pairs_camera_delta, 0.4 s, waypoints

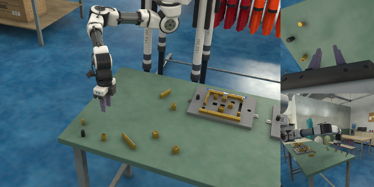R -149 56 1390, -1 82 58, 40 -53 75, 34. Base. Camera 927, 1 -82 -57

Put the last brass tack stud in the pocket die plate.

position x=-98 y=+31 z=-11 rotation rx=-0.2 ry=-0.1 rz=+0.3 | base forward=+0 left=+0 turn_left=+0.0
